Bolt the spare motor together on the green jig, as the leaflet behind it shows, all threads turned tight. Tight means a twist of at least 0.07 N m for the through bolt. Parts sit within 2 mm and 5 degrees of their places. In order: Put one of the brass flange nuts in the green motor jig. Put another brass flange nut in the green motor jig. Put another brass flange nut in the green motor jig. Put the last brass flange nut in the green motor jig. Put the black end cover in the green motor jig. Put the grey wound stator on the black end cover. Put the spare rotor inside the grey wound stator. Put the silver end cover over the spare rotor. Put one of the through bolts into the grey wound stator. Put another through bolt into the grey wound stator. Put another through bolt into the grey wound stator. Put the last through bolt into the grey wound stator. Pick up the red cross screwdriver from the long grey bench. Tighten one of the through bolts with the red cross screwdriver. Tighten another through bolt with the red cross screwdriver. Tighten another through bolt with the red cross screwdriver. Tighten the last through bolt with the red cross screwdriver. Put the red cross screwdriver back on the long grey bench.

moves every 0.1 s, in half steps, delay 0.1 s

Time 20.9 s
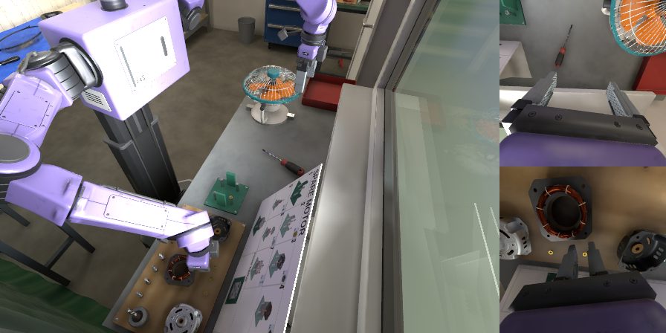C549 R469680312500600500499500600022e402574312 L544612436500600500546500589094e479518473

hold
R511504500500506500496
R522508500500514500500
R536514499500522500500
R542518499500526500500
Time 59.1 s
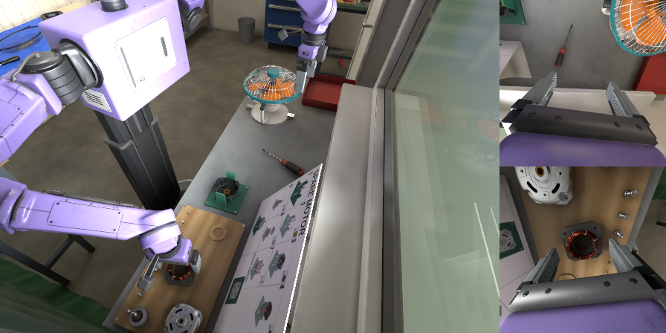C549 R452673308500600500401500512093e377580310 L544612436500600500546500589094e479519473

R500540500
R500542500
R500536500
R500526500
R500514500
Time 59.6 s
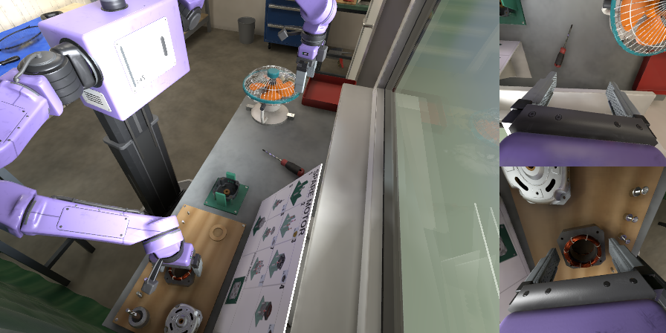C549 R452680309500600500401500512093e380583310 L544612436500600500546500589094e479518473

hold
hold
hold
R500500500500500500460
R500500500500500500460
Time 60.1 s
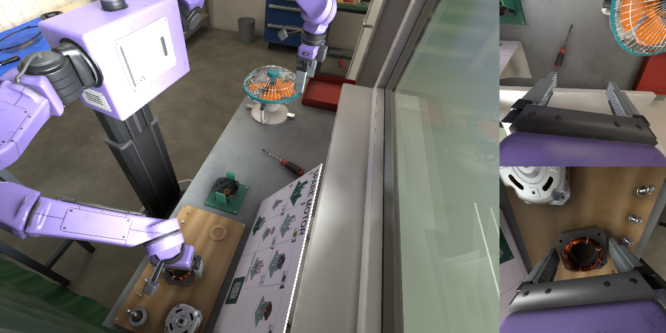C549 R452682308500600500401500511089e381583310 L544612436500600500546500589094e479518473

R500500500500500500460
R500500500500500500490
R500500500500500500490
R500500500500500500490
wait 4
R502476506
R506454517
R520438548500504500500
R536436583500508500500
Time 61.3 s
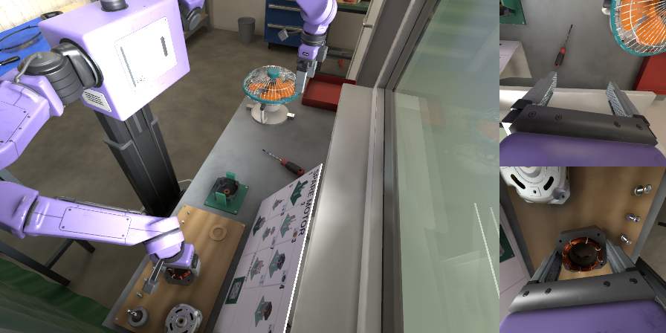C549 R453679309500600500401500511080e380583310 L544612436500600500546500589094e479519473

R546444611500510500500e538492498
R552452621500512500500
R551460624502512499500
R550462622502512499500
R550462622502510499500
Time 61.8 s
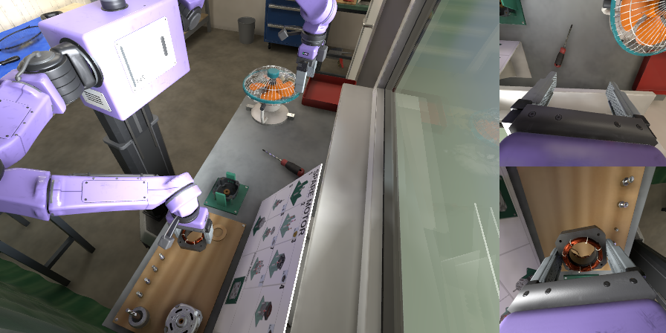C549 R462669331500600500402500519080e388580310 L544612436500600500546500589094e479518473

R550460622500510500500e590488513
R551460624500510500500
R551460624500512500500
R551464624500512500500
R548470616499512498500e597484542
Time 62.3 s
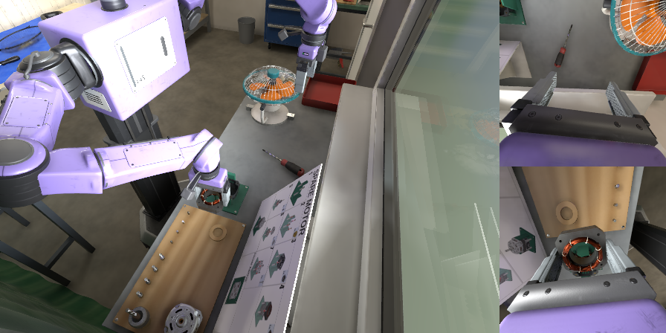C549 R472661358499600500404499527080e408577313 L544612436500600500546500589094e479518473

R537502591e579502539
R523532560502506499500e554522529
R510550526
R501548508
R497530499
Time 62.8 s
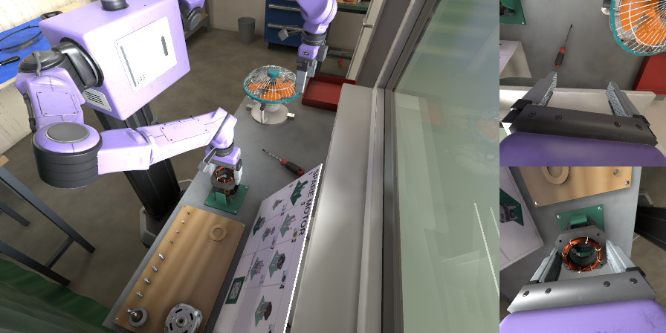C549 R480663376500600500406500533080e424577321 L544612436500600500546500589094e479518473

hold
hold
R500496500
hold
hold
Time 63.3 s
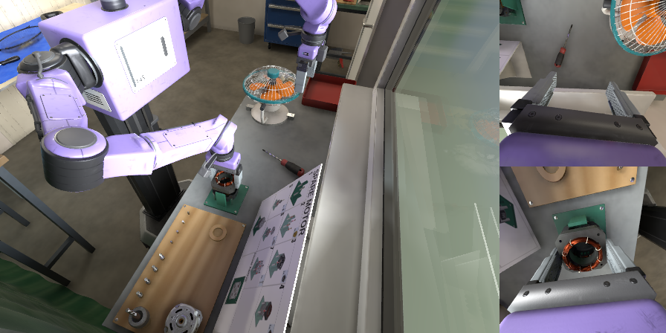C549 R480667376500600500406500533080e425579322 L544612436500600500546500589094e479518473

hold
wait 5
R498494501
hold
hold
hold
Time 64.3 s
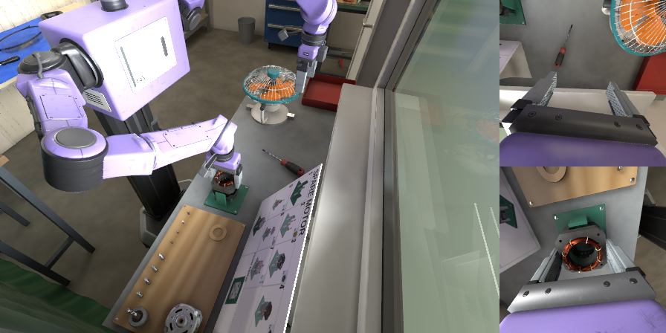C549 R480667376500600500406500533080e425579322 L544612436500600500546500589094e479519473

R501504502501500502500
R499510503502500506500
R499514503504500509500
R499510503505500513500
R499510503504500511500
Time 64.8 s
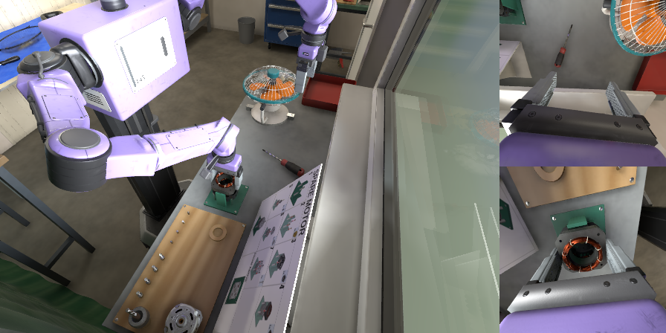C549 R480669376496600502406496533080e426580322 L544612436500600500546500589094e479518473

R501508502
R503504501
R504500500
R504496500
hold
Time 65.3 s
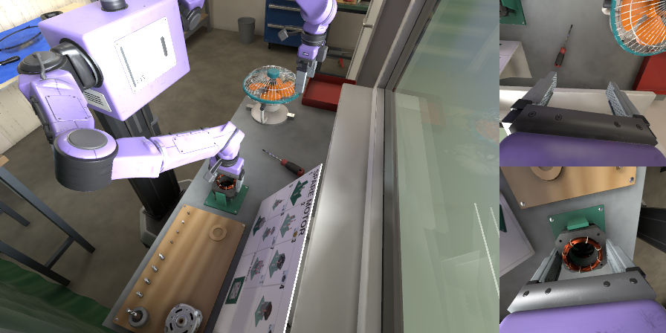C549 R480671376492600503406491533080e427581324 L544612436500600500546500589094e479518473

R503498501
R501500502499500498500
R501502502498500494500
R499500503496500491500
R499498503496500489500e488502492
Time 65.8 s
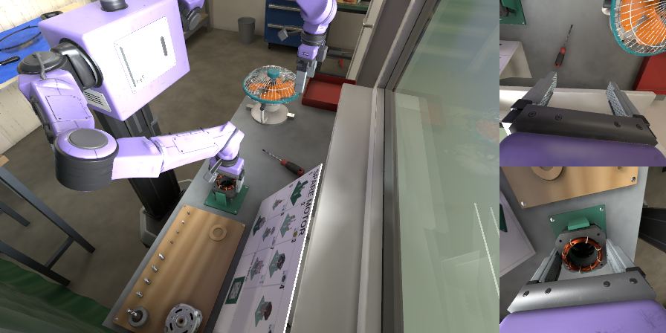C549 R480672376493600502406492533080e428582324 L544612436500600500546500589094e479518473

R497498503495500487500
hold
R499500503
hold
hold
R499496503
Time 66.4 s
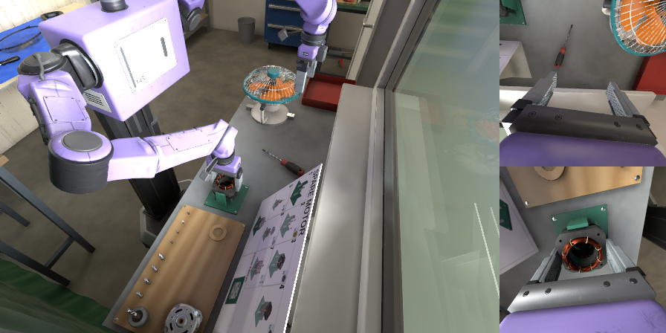C549 R480671376499600500406500533080e426582322 L544612436500600500546500589094e479519473

R499494503499500498500
R499490503498500494500
R499490503498500490500
R499490503498500488500
R501492502498500488500
R501496502496500491500
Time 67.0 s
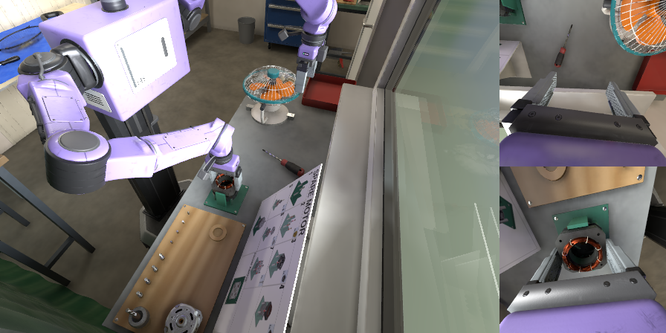C549 R480671376504600499406504533080e425581322 L544612436500600500546500589094e479519473

R501500502
R497502503
R495500504
hold
R495496504
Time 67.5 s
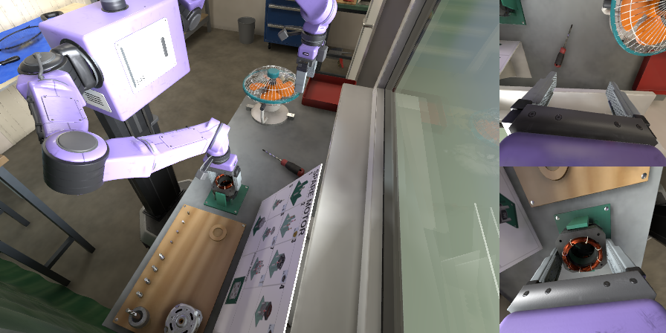C549 R480671376508600497406509533080e424581321 L544612436500600500546500589094e479519473

R497498503
R497500503501500502500
R499502503502500506500
R501500502504500509500
R503498501504500511500
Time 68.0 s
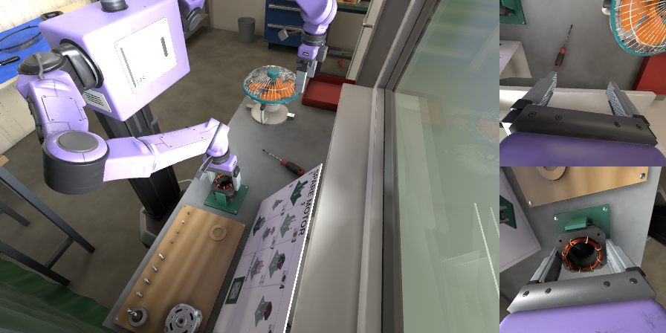C549 R479672376507600497406508533080e424581321 L544612436500600500546500589094e479519473

R503496501504500511500
R501496502503500507500
hold
hold
hold
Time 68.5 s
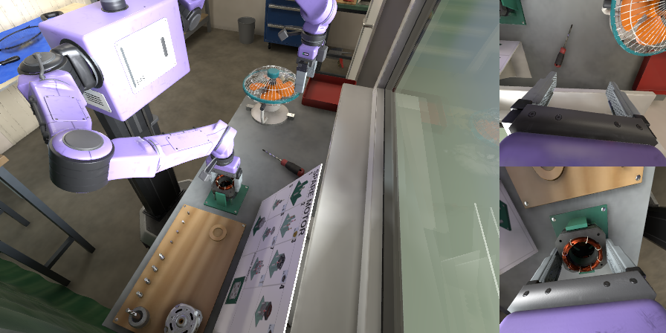C549 R480672376500600499406500533080e426581323 L544612436500600500546500589094e479519473

R501500502
R500504500
R500508500
R500506500
hold
hold
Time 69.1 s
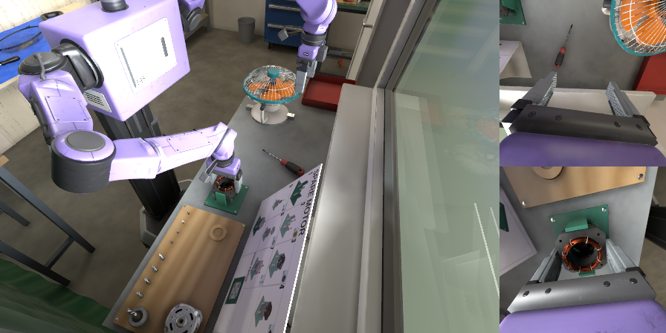C549 R480674376500600500406500533080e426582323 L544612436500600500546500589094e479519473

hold
hold
R498500501500500500514
hold
R498502501
hold
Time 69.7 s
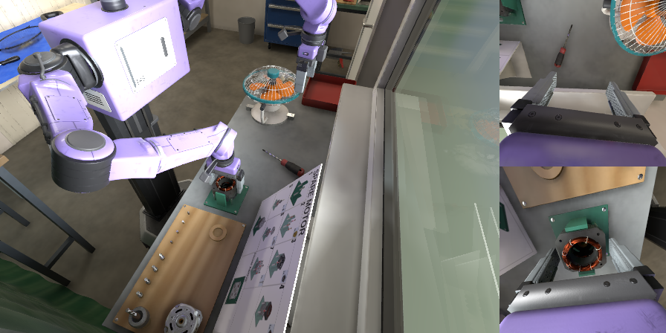C549 R480674376500600500406500533094e426582323 L544612436500600500546500589094e479519473

hold
hold
R500488500e494498496
R500466500e491486493
R495442491500504500500e482474487
R486426475500514500500e464458477
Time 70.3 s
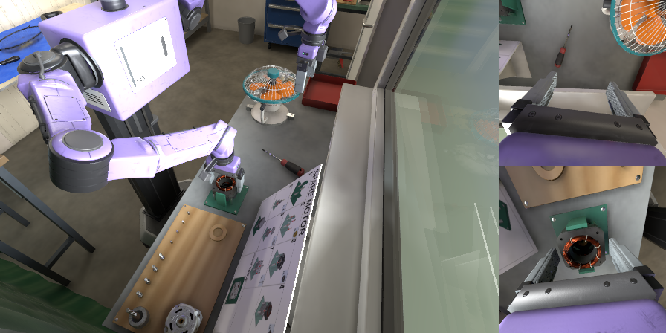C549 R480671376500600500406500533094e426581322 L544612436500600500546500589094e479519473

R475430452500526500500e443462468
R465450430500536500500
R457470416501544502500
R455480408501546502500
R455484408501548502460
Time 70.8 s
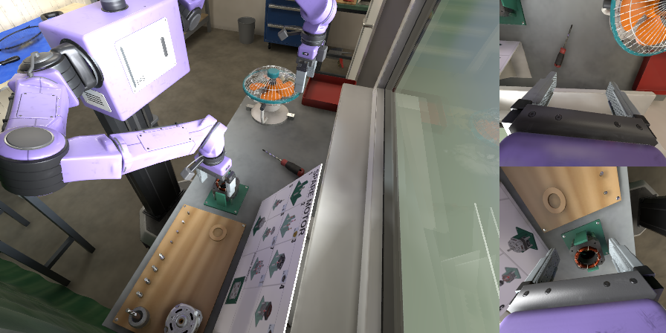C549 R473659363500600500416500554094e414574316 L544612436500600500546500589094e479519473

R455484408500548500460e405500476
R455484408500548500460
R455484408498548501476
R455484408498548501500
R455484408499548503500
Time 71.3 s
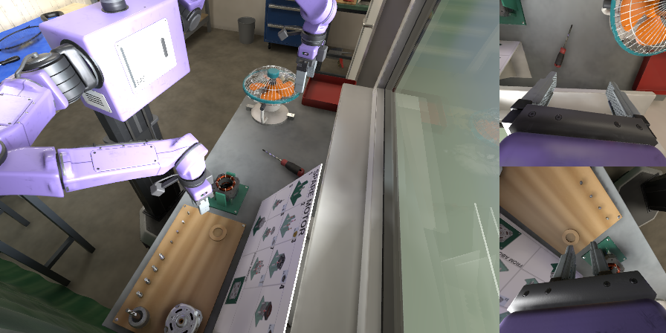C549 R464655343500600500441500581029e393573310 L544612436500600500546500589094e479519473

R455484408501548502500
R457482409500548500500
R455484408500548500500
R455484408498546501500
R455484408498546501500
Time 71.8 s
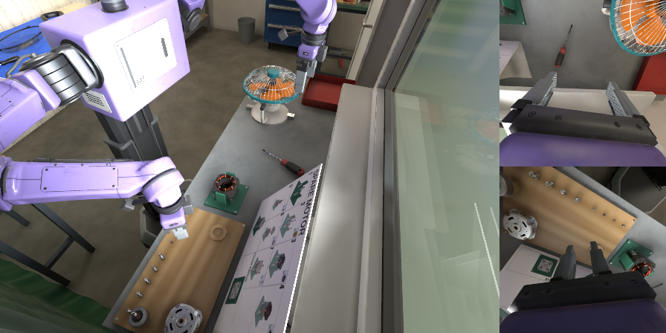C549 R454652323501600500474500596029e375574310 L544612436500600500546500589094e479519473

R455484408498548501500
R457482409500548500500
R457482409501548502500
R455482408501546502500
R454482406498546501500
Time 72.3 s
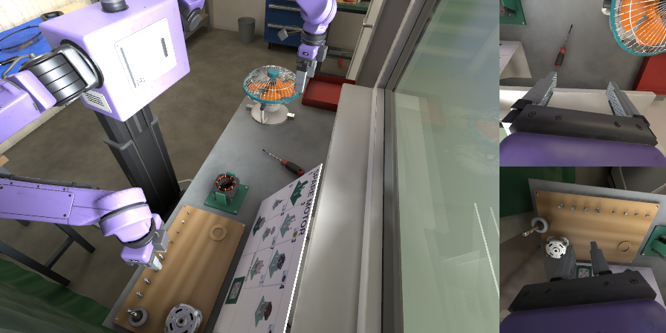C549 R446648304500600500506500600029e363577313 L544612436500600500546500589094e479519473

R452486401498540501500
R449488393498530501500
R454502406500516500500
R467522435
R484530468
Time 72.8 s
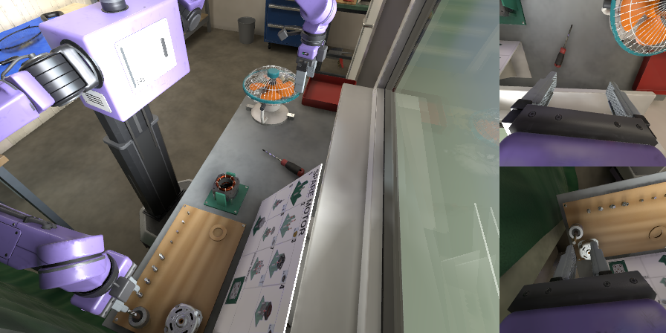C549 R434646281500600501533499594029e358579315 L544612436500600500546500589094e479519473

R496522489498500501500
hold
R501502502
hold
hold
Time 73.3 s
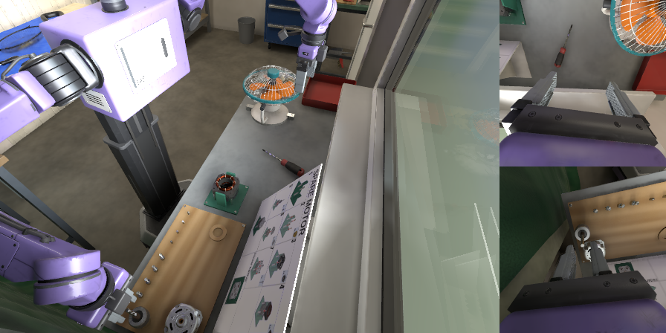C549 R433650278500600500533500594029e359580314 L544612436500600500546500589094e479519473

hold
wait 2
R500514500
R499530498
R499544498
R500548500
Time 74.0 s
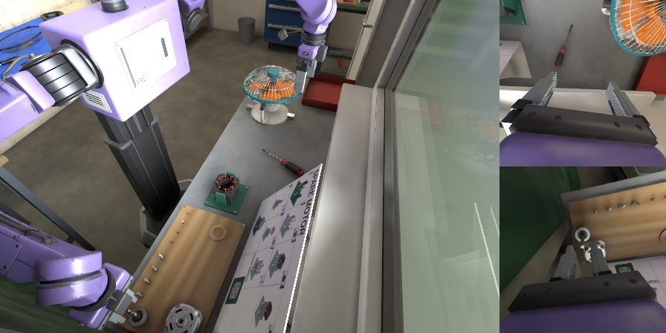C549 R433651278500600500533500594029e359580314 L544612436500600500546500589094e479519473

R500542500
R500530500
R500516500
hold
hold
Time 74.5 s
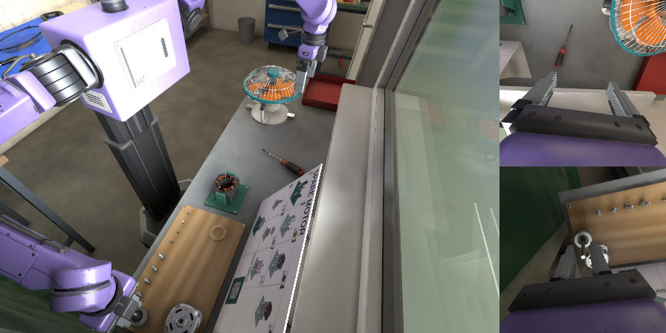C549 R433660278500600500533500594029e361579313 L544612436500600500546500589094e479519473

hold
R501500502500500500470
hold
hold
R500500500
hold
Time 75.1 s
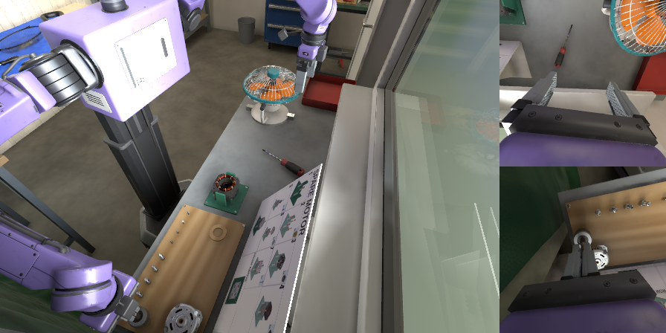C549 R433660278500600500533500594007e361579313 L544612436500600500546500589094e479519473

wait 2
R500482500
R500464500
R500446500
R500440504
R506432515
R516430532
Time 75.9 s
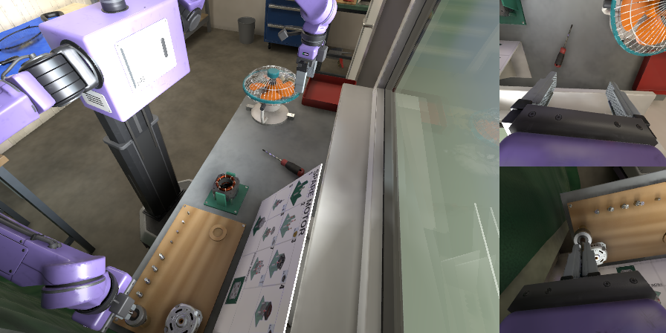C549 R433653278500600500533500594007e359580314 L544612436500600500546500589094e479519473

R532444563
R545462592
R555478612
R557482617
R558484619
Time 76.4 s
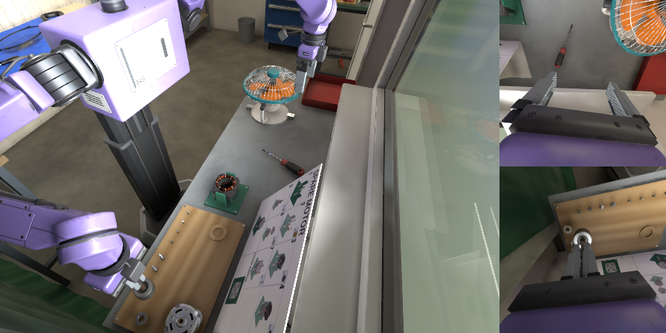C549 R440643292500600499533501594007e359579314 L544612436500600500546500589094e479519473

R558484619
R556486620e554478484
R556486620
R556486620
R557484617
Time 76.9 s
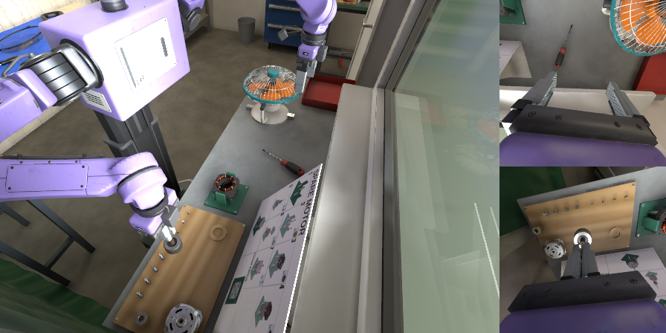C549 R451640315500600499533501594007e369574311 L544612436500600500546500589094e479519473

R557484617
R557484617e596464500
R557484617e601464507
R558484619e608466515
R558484619e612466524
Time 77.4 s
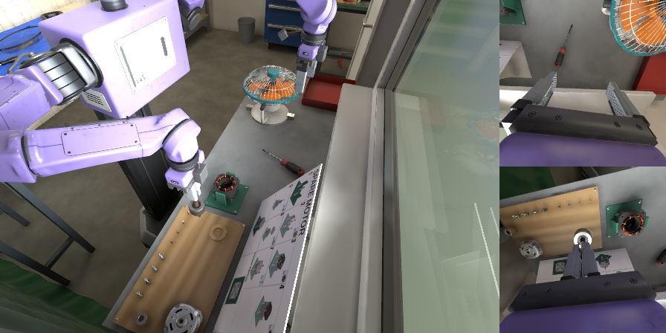C549 R464636344500600500533501594007e389566311 L544612436500600500546500589094e479518473

R558484619e613466532
R557488617e612470541
R555496612e605478546
R541520585
R526546552
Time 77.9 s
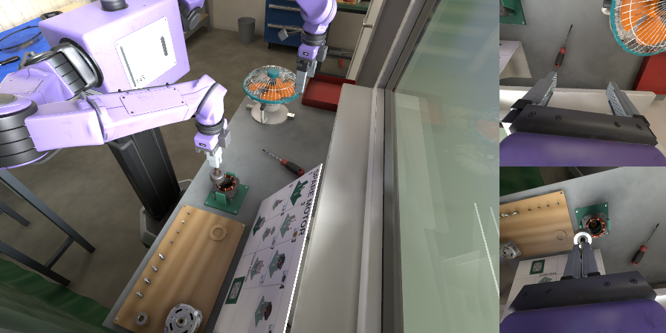C549 R476634369500600499533501594007e413559318 L544612436500600500546500589094e479519473

R512560521
R504560505
R499552498e513532499
R499544498
R500528500
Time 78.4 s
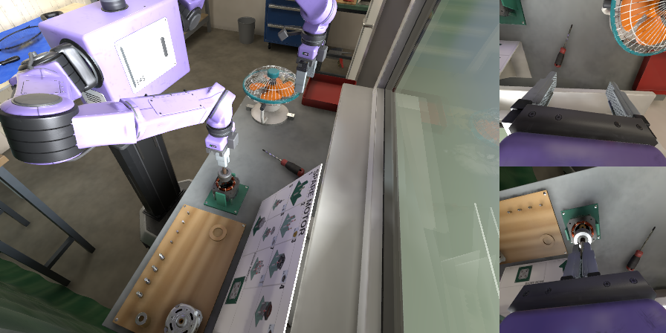C549 R480645376500600500533500594007e422563322 L544612436500600500546500589094e479519473

hold
hold
hold
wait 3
R500504500
R500512500
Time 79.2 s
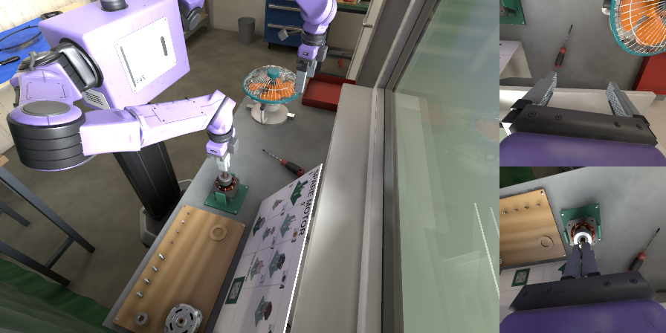C549 R480649376500600500533500594007e423566322 L544612436500600500546500589094e479518473

R498518501
R500518500
R500514500
R500512500
hold
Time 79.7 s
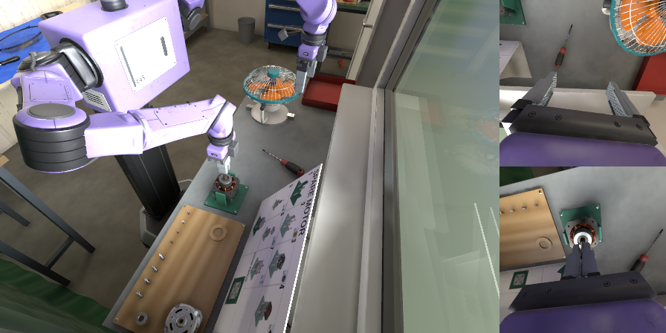C549 R480653376500600500533500594007e423567322 L544612436500600500546500589094e479518473

hold
hold
R500510500
R500520500
R498526501
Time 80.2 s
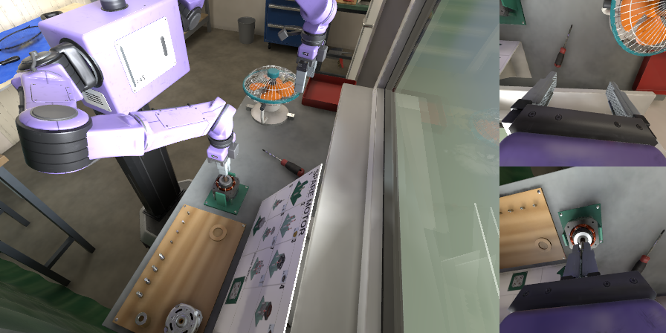C549 R480655376500600500533500594007e424568322 L544612436500600500546500589094e479518473

R498522501
R498516501e502516499
R500512500
hold
hold
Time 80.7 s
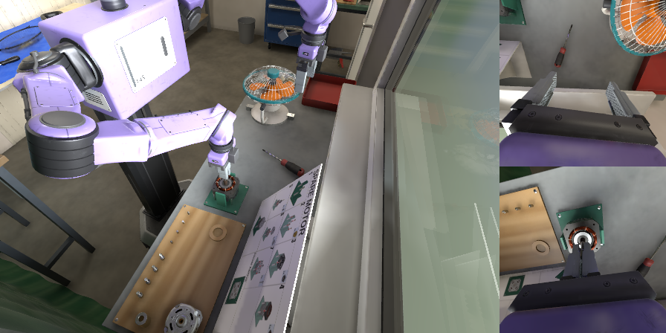C549 R480659376500600500533500594007e425571322 L544612436500600500546500589094e479518473

hold
R500502500500500500523
hold
hold
hold
hold
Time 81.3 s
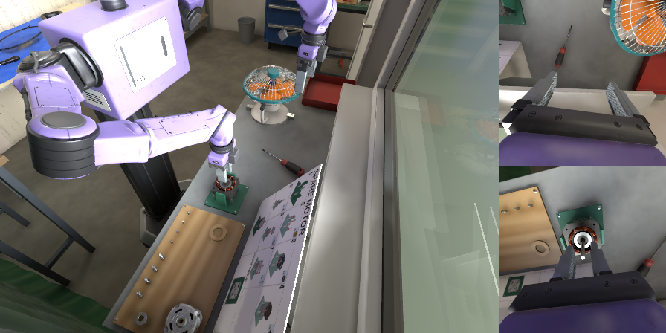C549 R480659376500600500533500594030e425571322 L544612436500600500546500589094e479518473

hold
R498488501
R498466501
R498446488
R491434465
R485450431e440484471
R476482402e421506461
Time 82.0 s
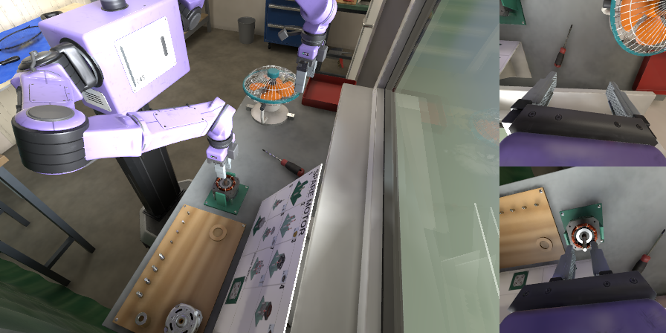C549 R479652374500600500533500594030e422567321 L544612436500600500546500589094e479518473

R472514380e412524459
R469528368e412528465
R469532366498500501540e417526472
R468530369498502501540e424524480
R468530369498502501540e428524485
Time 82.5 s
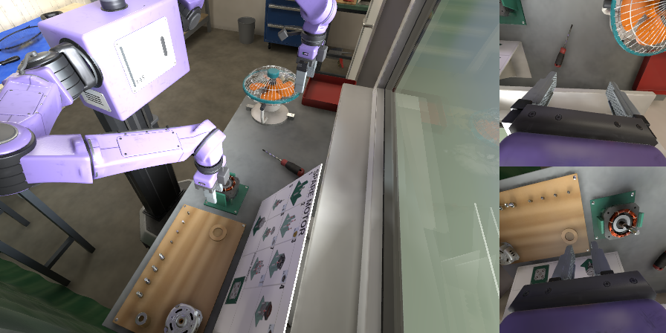C549 R474653349500600500533499594047e403570312 L544612436500600500546500589094e479518473

R469530368500500500523e436522490
R469530368500500500500e441522492
R469530368e454516496
R469530368e463516497
R469530368e474514499
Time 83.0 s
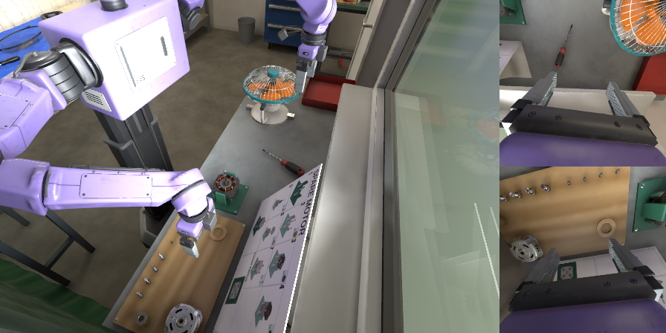C549 R467659320500600501533499594094e389575310 L544612436500600500546500589094e479518473

R469528368e482516498
R469530368e493514498
R470532370e503514501
R470538375e513520501
R476542398
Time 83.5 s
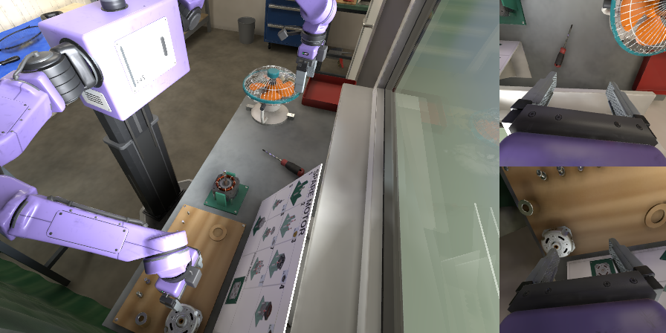C549 R461666291500600501534499594094e386578310 L544612436500600500546500589094e479519473

R486548435
R495540470
R501526491
hold
hold
